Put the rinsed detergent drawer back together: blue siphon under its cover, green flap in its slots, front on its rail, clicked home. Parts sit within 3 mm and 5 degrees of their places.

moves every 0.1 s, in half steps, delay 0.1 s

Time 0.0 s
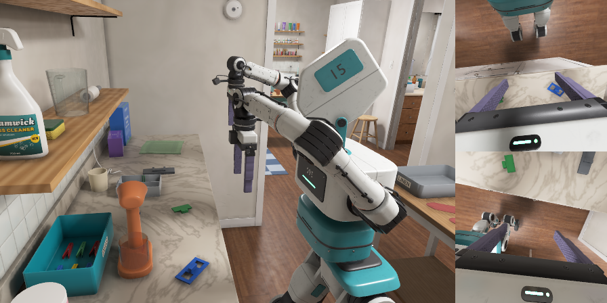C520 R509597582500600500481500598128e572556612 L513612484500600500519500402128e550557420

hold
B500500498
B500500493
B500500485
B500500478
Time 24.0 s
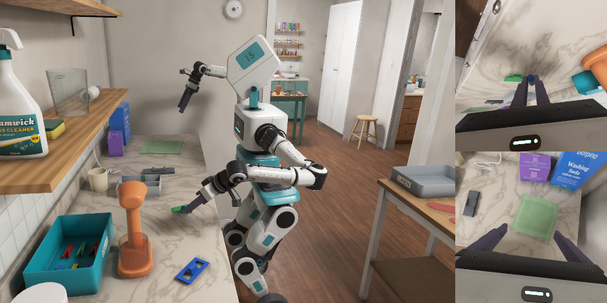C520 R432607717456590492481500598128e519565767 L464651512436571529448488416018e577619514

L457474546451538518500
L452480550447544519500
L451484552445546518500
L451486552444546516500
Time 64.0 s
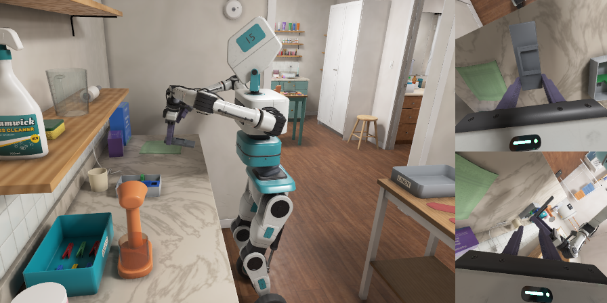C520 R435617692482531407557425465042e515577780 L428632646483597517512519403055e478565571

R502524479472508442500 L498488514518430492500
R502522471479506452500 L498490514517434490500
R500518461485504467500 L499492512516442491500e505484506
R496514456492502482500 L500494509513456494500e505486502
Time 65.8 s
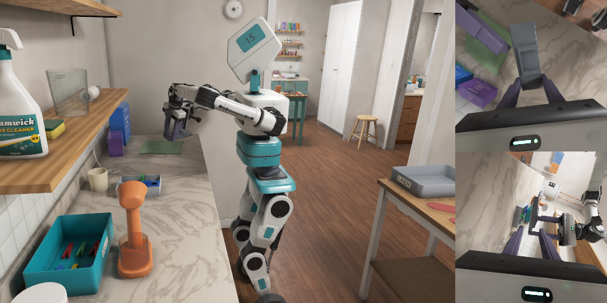C520 R433625670488517402521404480042e503602778 L427629650479596520568529433055e480562572

R497506469
R497504477
R498502486
R499500492
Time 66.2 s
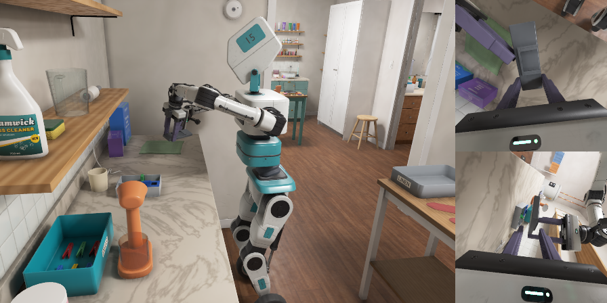C520 R432626665488517402521404480042e501606776 L427629650479596520568529433055e480562572

hold
hold
R500500500500500500460
R500500500500500500460
R500500500500500500460
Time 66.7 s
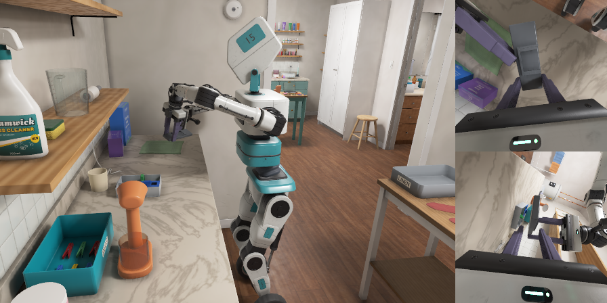C520 R432626665488517402521404480032e500606776 L427629650479596520568529433055e480562572

R500500500500500500468
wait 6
L500500500500498500525
hold
R500500500
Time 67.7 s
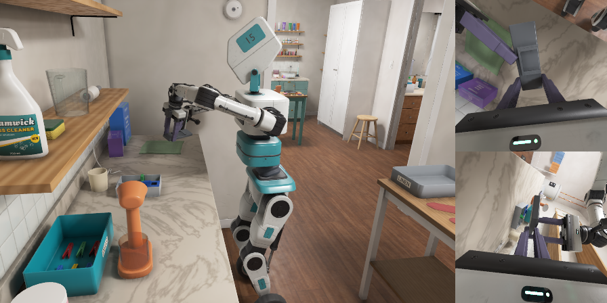C520 R432626665488517402522404480013e500606776 L427629650478596520569529434055e480562572

hold
hold
hold
L502496499
L504486498
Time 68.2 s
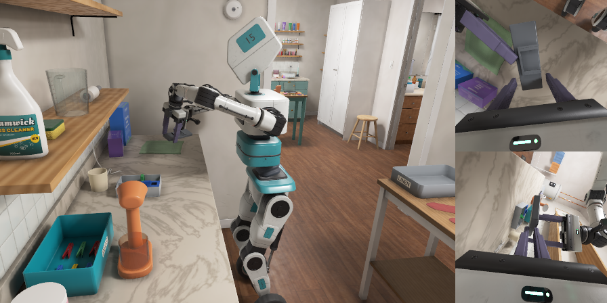C520 R432626665488518402522404480013e500606776 L427629650478596520569529434080e480562572

L508470492
L512452484
L518444468
L525444447
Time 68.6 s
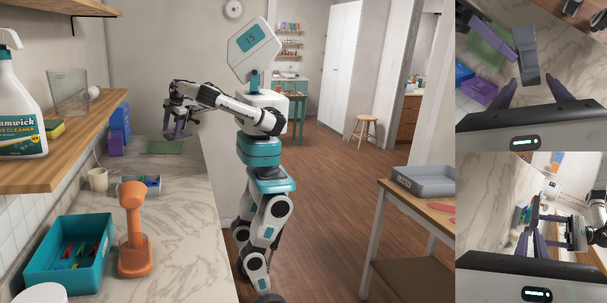C520 R432626665488517402522404480013e500606776 L429621647478596520569530434080e482558568

L528452424e537478431
L531466403e546486416
L534478391e551498407
L534482384e557508407
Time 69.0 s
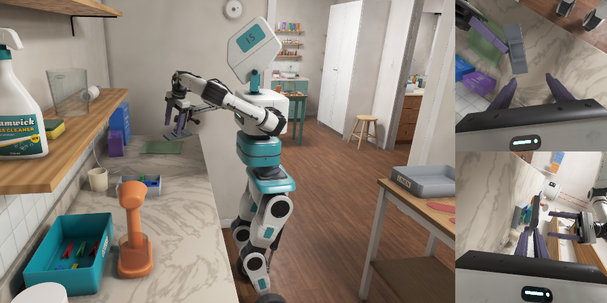C520 R432626665488517402522404480013e500606776 L435612629478595520569530434080e492555550

L536486383e561514411
L536488383499502498500e566518418
L533490382e570522425
L535494382e573526433
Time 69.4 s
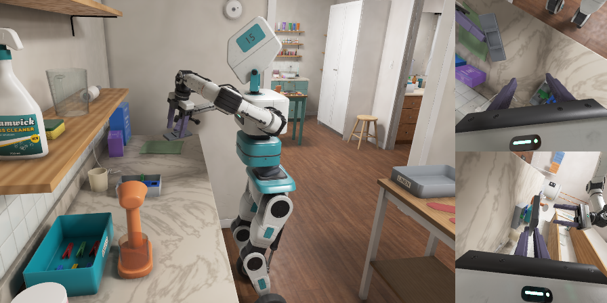C520 R432626665488517402522404480013e500606776 L443609603478595521568530433080e507559530

L535496382e573530439
L535496382e572534446
L532498390e568530456
L529500402
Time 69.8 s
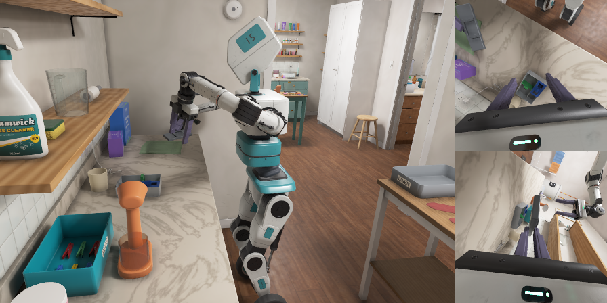C520 R432626665488517402522404480013e500606776 L450608577478595521568530433080e523566518

L521500425
L514500452
L506500475
hold
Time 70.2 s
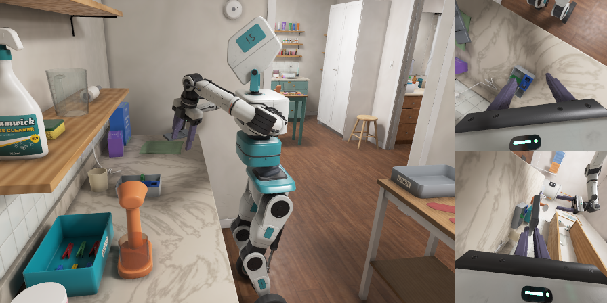C520 R432626665488518402522404480013e500606776 L454608563478595521568530433080e530570514

L499500498
hold
hold
B500500503
B500500514
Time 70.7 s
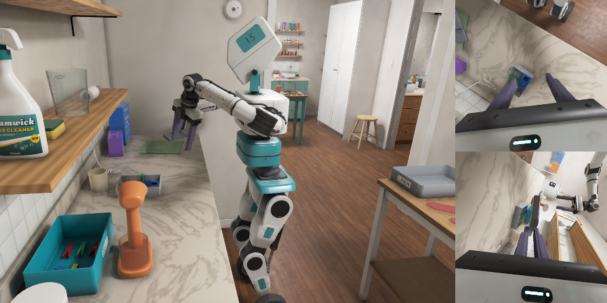C520 R432626665488518402522404480013e500606776 L454608562479596520568529433080e530570514

B500500529
L501500497 B500500543
R501500497 L503500497 B500500555
B500500564
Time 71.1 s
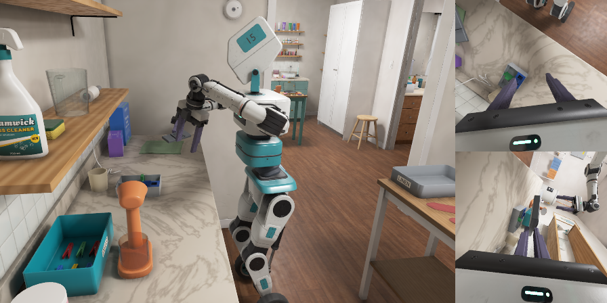C520 R431626653498517402523404482013e485606769 L463608553477596518575529440080e547570513

R501500497 B500500569
B500500571
B500500569
B500500564
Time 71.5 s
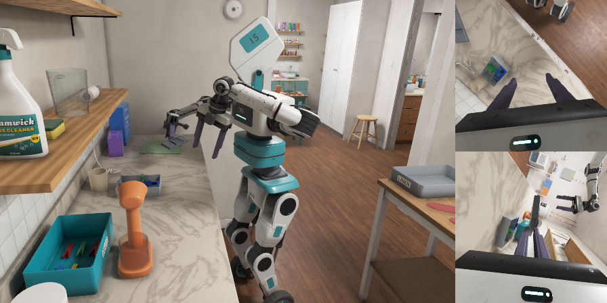C520 R433626627518517403527404488013e460606752 L485608536473596512586529458080e576570515

B500500555
B500500544
B500500530
R499498503 B500500515
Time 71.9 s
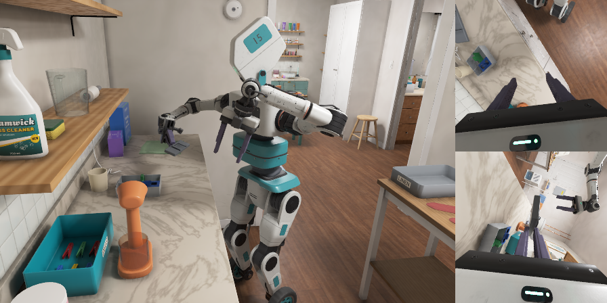C520 R438626609533518407528404492013e447606738 L504608528472596508591530472080e594570520

R497500503 L496500502
hold
R498500501
hold
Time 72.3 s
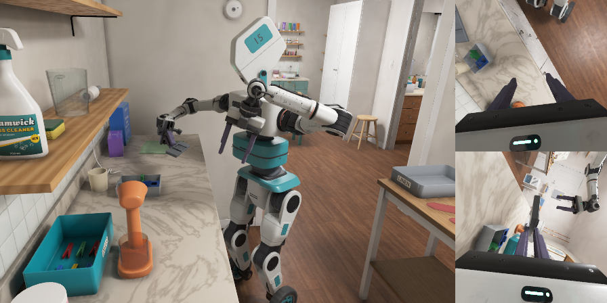C520 R438626608534517408528404492013e447606738 L505608527472596508592529473080e594570520

hold
hold
R489500494501500506500
R475500483501500517500
R453500468500498530500
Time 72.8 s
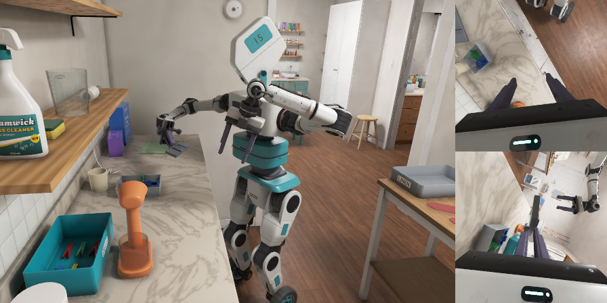C520 R436626607534519408532406492013e445608736 L505608527472596508592529473080e594570520

R430498457501496546500
R411500443502492558500
R399502436505492566500
R394506433506490567500
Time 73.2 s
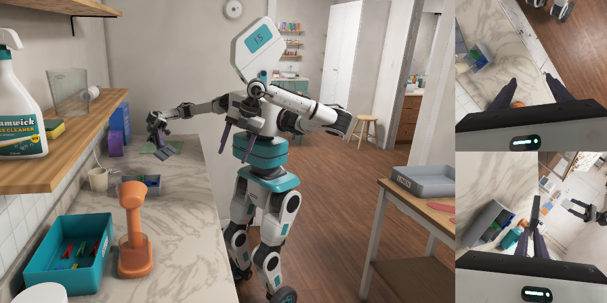C520 R420626596529532410564424494013e436613719 L505608527472596508592529473080e594570520

R392508434506486567500
R392512434508482567500
R395516435510482566500
R404524442509482559500
